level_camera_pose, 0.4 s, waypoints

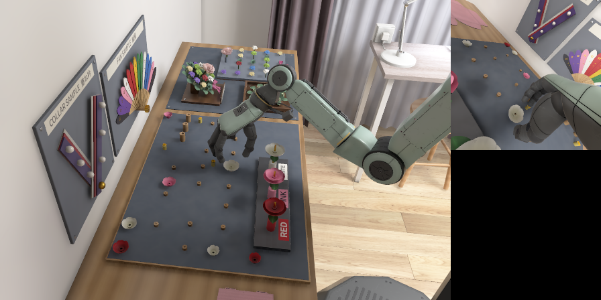R 50 741 898, -3 100 -1, -97 -3 -25, 56, tips 19 18 149, 31 94 150, 9 94 150, -13 48 80. Base. Camera 809, 2 63 78, 100 -4 0
R513685474497600499403497475056t500500500i500500500m500500500r500500500 B500500500

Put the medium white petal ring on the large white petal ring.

R512688472498600500403498476057
